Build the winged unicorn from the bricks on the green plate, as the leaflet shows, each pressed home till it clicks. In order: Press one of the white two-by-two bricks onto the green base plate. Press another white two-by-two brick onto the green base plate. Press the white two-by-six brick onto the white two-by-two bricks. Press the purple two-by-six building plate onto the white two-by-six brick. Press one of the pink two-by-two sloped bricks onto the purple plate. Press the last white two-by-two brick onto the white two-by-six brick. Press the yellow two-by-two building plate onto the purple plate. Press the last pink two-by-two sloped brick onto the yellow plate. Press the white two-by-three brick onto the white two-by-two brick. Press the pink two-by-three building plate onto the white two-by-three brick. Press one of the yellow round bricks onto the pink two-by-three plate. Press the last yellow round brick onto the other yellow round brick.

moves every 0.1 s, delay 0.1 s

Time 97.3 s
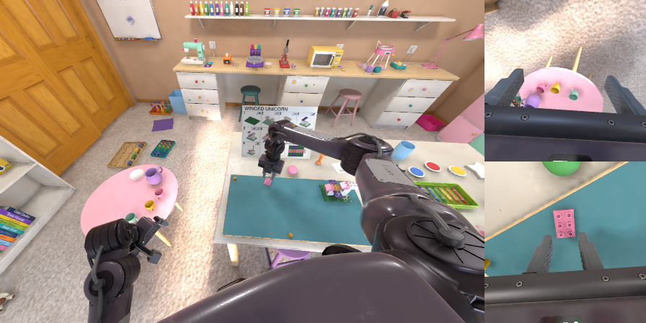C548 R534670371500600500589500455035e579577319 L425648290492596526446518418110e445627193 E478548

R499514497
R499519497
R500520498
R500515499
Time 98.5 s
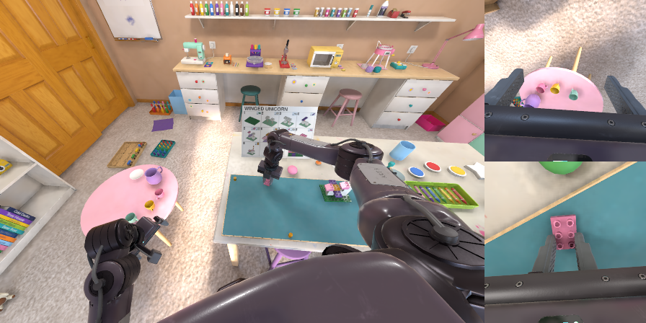C548 R533680371500600500590500456025e576581319 L425648290492596526446518418110e445627193 E478548

R501486498
R504478498500502500500
R510471497500504500500
R523466495500508500500
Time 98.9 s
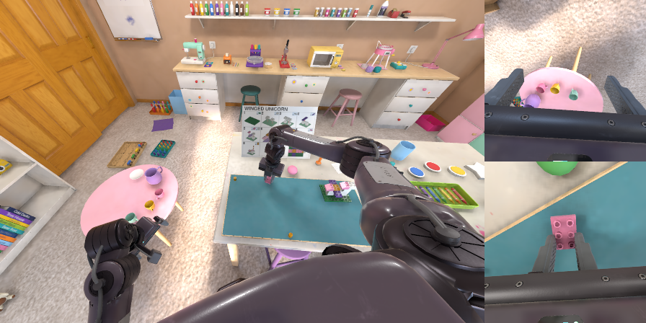C548 R535673371500600500589500454025e579579318 L425648290492596526446518418110e445627193 E478548

R536466492500513500500
R547470490500517500500
R554475489500519500500
R558479489499520500500
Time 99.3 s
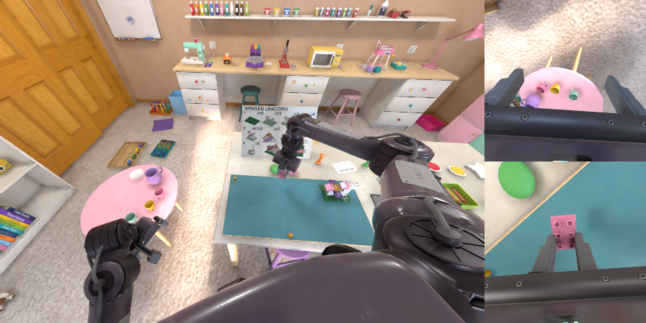C548 R555659367500600501575500433025e597570310 L425648290492596526446518418110e445627193 E478548

R559482489499521500500
R559486489500521500500
R560489488500521500500
R560491489500522500500
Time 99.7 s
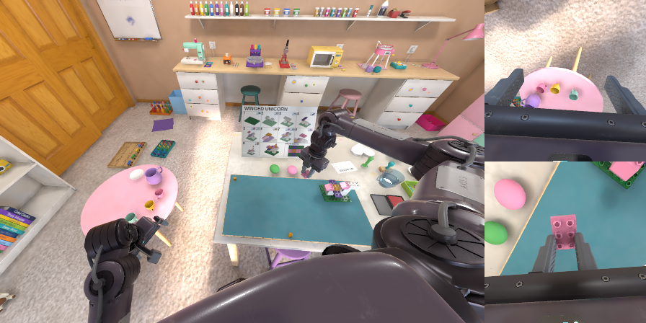C548 R581652363500600500550500413025e610563298 L424648290492596526446518418110e445627193 E478548

R561494488500522500500
R561496488500522499500
R560498489500521499500
R554502490500519500500
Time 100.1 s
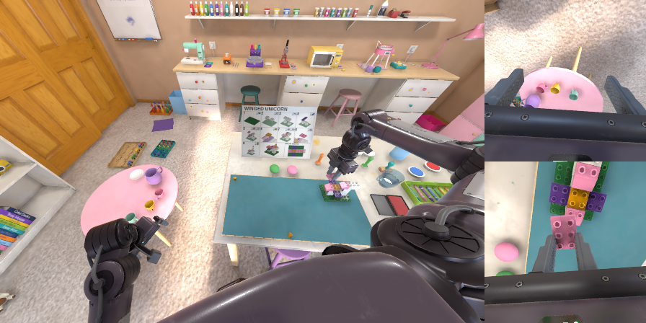C548 R605651359500600500522500402025e615559291 L424648291492596526446518418110e445627193 E478548

R546506490500517500500
R534510492501512499500
R523512495501508499500
R511509497500504500500
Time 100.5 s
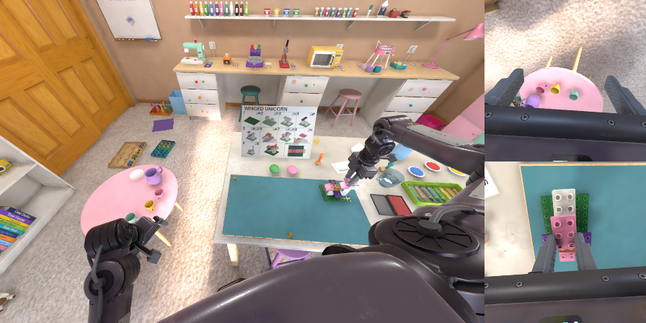C548 R624655356500600500499500400025e617557288 L424648291492596526446518418110e445627193 E478548

R502506498
R499503499
hold
hold
